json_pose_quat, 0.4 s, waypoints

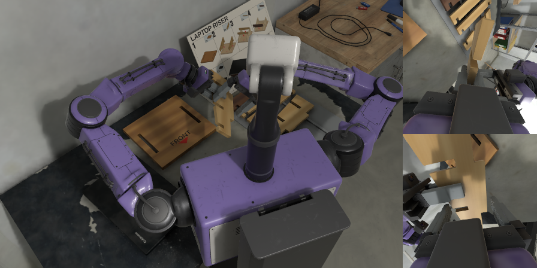R 418 -69 231, 11 68 -72, -25 -68 -68, 94. L 467 -59 227, -24 -68 -69, -23 -65 72, 16. Base. Camera -364 242 1113, 61 -17 -77, -31 -95 -4
{"right": {"position": [0.418, -0.069, 0.231], "rotation": [0.373, -0.917, 0.139, -0.001], "gripper": 0.094}, "left": {"position": [0.467, -0.059, 0.227], "rotation": [0.385, 0.907, -0.155, -0.068], "gripper": 0.016}, "base": [0.000, 0.000, 0.000]}

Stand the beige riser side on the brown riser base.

{"right": {"position": [0.428, -0.185, 0.171], "rotation": [0.241, -0.915, 0.321, 0.024]}, "left": {"position": [0.499, 0.057, 0.204], "rotation": [0.230, 0.972, 0.001, -0.039], "gripper": 0.000}}
